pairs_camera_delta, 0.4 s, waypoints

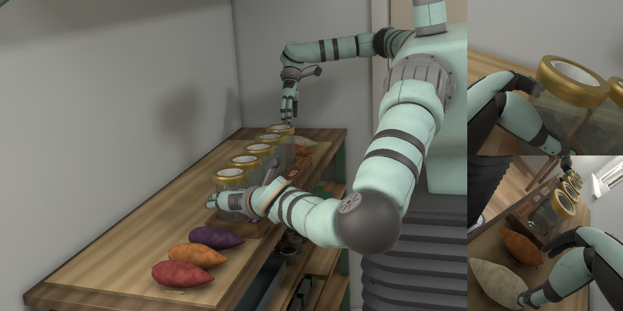R 179 -120 1723, 8 95 29, -40 30 -87, 64, tips 13 1 105, 18 77 106, 3 78 105. L -2 99 1239, 6 11 99, 100 -7 -5, 81, tips 13 10 103, 18 -89 104, 4 -90 105. Base. Camera 539, -9 -95 -30

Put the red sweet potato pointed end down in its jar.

R: position x=+9 y=+27 z=+18 rotation rx=+0.0 ry=-3.3 rz=-1.5 grip=-1 thumb thumb_x=+0 thumb_y=+0 thumb_z=+0 index index_x=+0 index_y=+0 index_z=+0 middle middle_x=+0 middle_y=+0 middle_z=+0 | L: position x=+0 y=+0 z=+0 rotation rx=+0.1 ry=+0.0 rz=+0.0 thumb thumb_x=+0 thumb_y=-1 thumb_z=+0 index index_x=+0 index_y=+0 index_z=+1 middle middle_x=+0 middle_y=+1 middle_z=+0 | base forward=+0 left=+0 turn_left=+0.0
